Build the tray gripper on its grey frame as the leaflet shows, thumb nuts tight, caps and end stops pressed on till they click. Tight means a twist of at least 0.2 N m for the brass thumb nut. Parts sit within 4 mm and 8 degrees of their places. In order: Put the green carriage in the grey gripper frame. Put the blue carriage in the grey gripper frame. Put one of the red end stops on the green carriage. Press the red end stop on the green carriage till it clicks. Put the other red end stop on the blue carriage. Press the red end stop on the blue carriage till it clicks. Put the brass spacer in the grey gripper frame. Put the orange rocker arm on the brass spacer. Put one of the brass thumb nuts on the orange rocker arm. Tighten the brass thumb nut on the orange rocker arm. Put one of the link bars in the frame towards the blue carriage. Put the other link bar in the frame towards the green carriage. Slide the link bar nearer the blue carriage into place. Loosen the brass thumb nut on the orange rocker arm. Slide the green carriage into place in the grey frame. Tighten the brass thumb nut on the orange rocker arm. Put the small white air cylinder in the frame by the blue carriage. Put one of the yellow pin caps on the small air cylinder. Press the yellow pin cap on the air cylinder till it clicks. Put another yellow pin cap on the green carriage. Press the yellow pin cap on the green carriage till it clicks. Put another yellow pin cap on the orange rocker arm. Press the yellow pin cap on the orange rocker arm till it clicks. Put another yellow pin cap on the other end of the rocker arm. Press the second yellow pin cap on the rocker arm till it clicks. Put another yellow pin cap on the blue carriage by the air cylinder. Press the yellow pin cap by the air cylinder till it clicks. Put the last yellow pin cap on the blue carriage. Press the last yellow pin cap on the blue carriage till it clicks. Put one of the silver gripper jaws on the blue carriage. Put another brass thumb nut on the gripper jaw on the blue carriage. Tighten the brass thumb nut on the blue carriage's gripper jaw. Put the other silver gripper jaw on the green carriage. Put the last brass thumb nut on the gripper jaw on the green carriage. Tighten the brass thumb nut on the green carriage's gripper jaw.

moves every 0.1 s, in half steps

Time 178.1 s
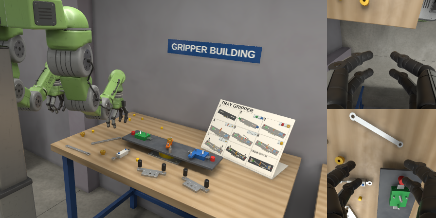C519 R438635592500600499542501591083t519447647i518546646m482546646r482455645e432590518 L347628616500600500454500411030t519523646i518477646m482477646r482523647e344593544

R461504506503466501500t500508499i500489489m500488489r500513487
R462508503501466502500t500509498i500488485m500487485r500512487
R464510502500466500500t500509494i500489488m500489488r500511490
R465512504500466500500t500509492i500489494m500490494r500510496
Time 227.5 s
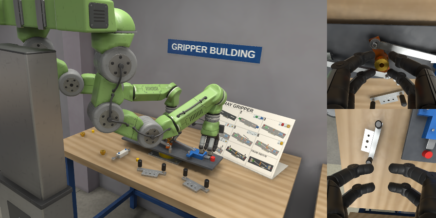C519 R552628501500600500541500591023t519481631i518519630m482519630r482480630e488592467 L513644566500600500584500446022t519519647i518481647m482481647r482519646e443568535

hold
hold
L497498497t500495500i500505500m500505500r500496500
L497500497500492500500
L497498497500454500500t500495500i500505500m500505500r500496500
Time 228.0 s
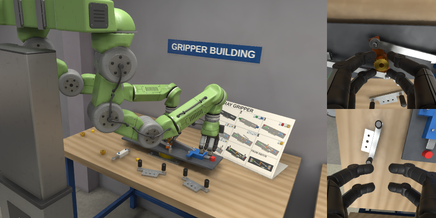C519 R552628501500600500541500591023t519481631i518519630m482519630r482480630e488592467 L513644566500600500586500448016t519515647i518484647m482484647r482517646e443568535

L497498499500412500500t500495500i500505500m500505500r500495500
L495500498500394500500t500495500i500505500m500505500
L496498500500390500500t500495500i500505500m500505500r500495500
L496498500500390500500t500495500i500505500m500505500r500495500
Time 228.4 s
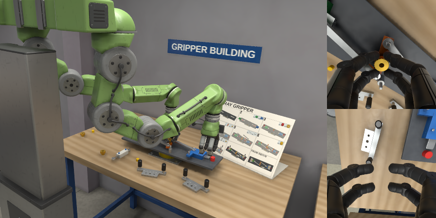C519 R552628501500600500541500591023t519481631i518519630m482519630r482480630e488592467 L513644566500600500598500517004t519510647i518489647m482490647r482512646e442571535

L497496499500388500500t500499500i500505500m500505500r500495500
L497498497500388500500t500501500i500505500m500500499r500495500
L497498497500390500500i500499500m500499499r500495500
L497498499500390500500t500495498i500504498m500507497r500496498
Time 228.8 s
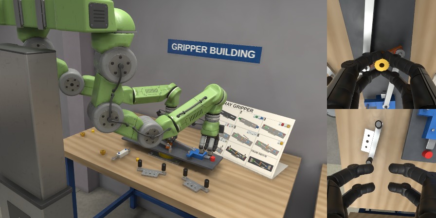C519 R552628501500600500541500591023t519481631i518519630m482519630r482480630e488592467 L513644566500600500554500584000t519510647i518495647m482491646r482506646e442574535

L497498499499390498500t500489496i500510495m500514495r500491495
L496498500499390498500t500485493i500519490m500521490r500485491
L496498500500390500500t500486493m500520490r500484491
L496496500500390500500t499489495i500512493m500516492r500489494
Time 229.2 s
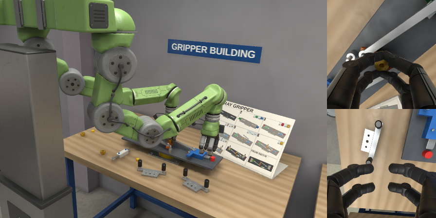C519 R552628501500600500541500591023t519481631i518519630m482519630r482480630e488592467 L513644566500600500475500597000t519506646i518498645m482494646r482502644e442576534

L496496500500388500500t499487494i500514493m500518491r500488494
L496498500500388500500i500514492m500519490r500487493
L496498500500396500500t500485493i500512494r500489494
L496498500500434500500
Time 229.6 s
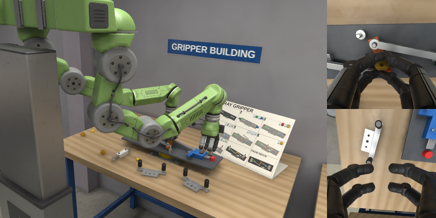C519 R552628500500600500541500591023t519481631i518519630m482519630r482480630e488592467 L513644566500600500413500549000t519508647i518501643m482492647r482500643e442577534

L495498498500474500500i500512493
hold
Li500513493m500523488
L495498498500494500500
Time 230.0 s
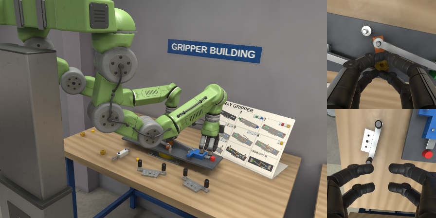C519 R552628501500600500541500591023t519481631i518519630m482519630r482480630e488592467 L513644566500600500408500539000t519507647i518500643m482492647r482501643e442577534

L495498498500458500500
L495498498500420500500
L495498498500402500500t499484492
L495498498499400498500
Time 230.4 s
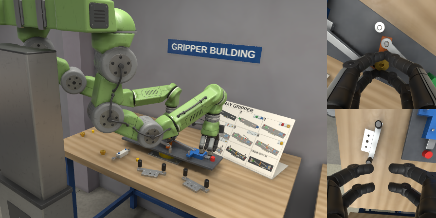C519 R552628501500600500541500591023t519481631i518519630m482519630r482480630e488592467 L513644566500600500400500492000t519508648i518500644m482492647r482501643e442578534

L495500498499400498500
L495500498500406500500r500487493
L495500498500442500500
L497500497500478500500
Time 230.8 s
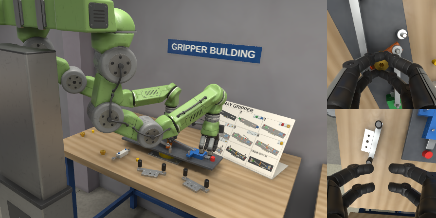C519 R552628500500600500541500591023t519481631i518519630m482519630r482480630e488592467 L513644566500600500423500436000t519508648i518499644m482492647r482501643e442579534

hold
hold
Li500514493r500487494
Lt500489494i500507496m500516492r500494497
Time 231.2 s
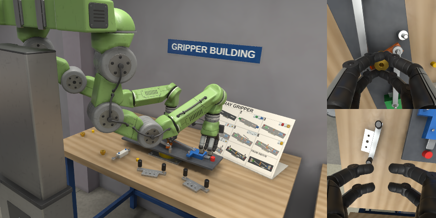C519 R552628501500600500541500591023t519481631i518519630m482519630r482480630e488592467 L513644566500600500425500434000t519508648i518499644m482492647r482501644e442579534

Lt500500497i500494501m500502497r500506501
Lt500507499i500485503m500493499r500514503
Lt500508499i500485503m500492499r500514503
Li500486503m500492500r500513502
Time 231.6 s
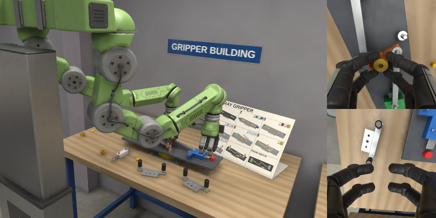C519 R552628500500600500541500591023t519481631i518519630m482519630r482480630e488592467 L513644565500600500425500434013t519515646i518487646m482486646r482514646e442579534

Lm500494500r500507501
L496496502i500497500m500498500r500502500
L496496502500508500500i500500501
L496498500500544500500i500501500r500499500
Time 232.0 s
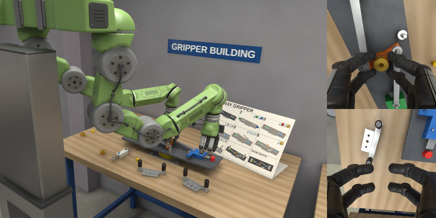C519 R552628501500600500541500591023t519481631i518519630m482519630r482480630e488592467 L513644566500600500421500439019t519517646i518482647m482483646r482518646e442579534

L497498499502584499500
L497496499500604500500
L497494499500606500500m500500501
L496496500500606500500
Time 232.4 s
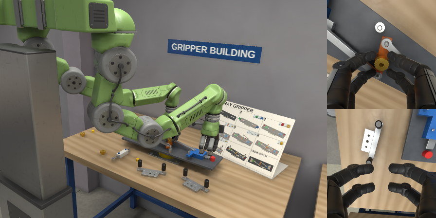C519 R552628500500600500541500591023t519481631i518519630m482519630r482480630e488592467 L513644566500600500401500510018t519517646i518483647m482483647r482517646e442578534

L496498500500608500500
L496496500500606500500
L497496499500606500500
L497496499500608500500
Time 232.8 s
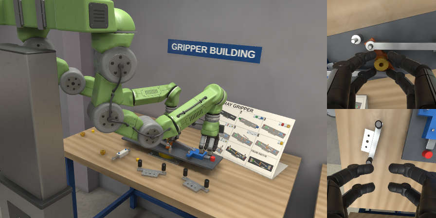C519 R552628501500600500541500591023t519481631i518519630m482519630r482480630e488592467 L513644566500600500438500578018t519517646i518483647m482483647r482517646e442577534

L497496499500608500500
L495496498500608500500e503484501
L495496498500606500500
L497498499502606499500
